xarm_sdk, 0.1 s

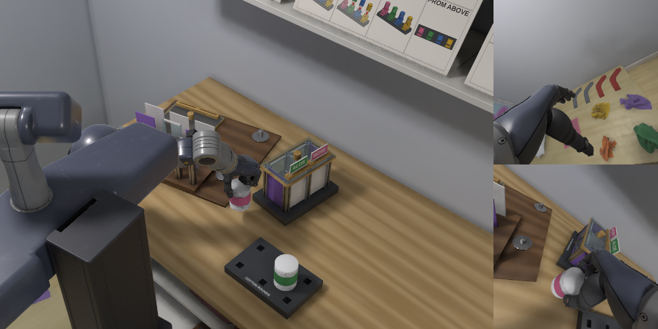R -14 -585 117, 0 0 -100, -33 -94 0, 35, tips 15 12 125, 15 77 125, 6 45 62, -10 43 56, -22 42 51. L 545 -42 337, 0 0 -100, -100 0 0, 96, tips 15 12 123, 21 -106 124, 4 -106 125, -13 -107 122, -28 -104 102. Base. Camera -668 465 1292, 39 -64 -66, -85 -53 1
right.set_servo_cartesian([-14.4, -585.3, 116.8, 179.8, 0.1, -19.6])
right.set_gripper_position(306)
right.move_thumb(14.9, 11.8, 124.5)
right.move_index(14.9, 77.5, 125.4)
right.move_middle(6.4, 45.1, 62.3)
right.move_ring(-10.5, 43.2, 55.7)
right.move_little(-22.1, 41.9, 50.6)
left.set_servo_cartesian([544.5, -42.4, 337.3, 179.9, 0.2, -90.0])
left.set_gripper_position(850)
left.move_thumb(15.1, 12.0, 123.1)
left.move_index(21.1, -105.7, 124.2)
left.move_middle(4.0, -106.2, 125.3)
left.move_ring(-12.5, -106.9, 121.5)
left.move_little(-28.1, -104.4, 102.2)
base.move(0.0, 0.0, 0.0)

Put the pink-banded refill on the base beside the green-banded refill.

right.set_servo_cartesian([-52.2, -540.1, 115.2, 179.8, 0.1, -21.1])
right.set_gripper_position(169)
right.move_thumb(15.4, 23.9, 123.5)
right.move_index(16.0, 65.1, 123.6)
right.move_middle(6.4, 44.4, 63.1)
right.move_ring(-10.7, 43.6, 55.5)
right.move_little(-21.7, 41.9, 50.5)
left.set_servo_cartesian([544.6, -42.8, 337.3, 179.9, 0.1, -90.0])
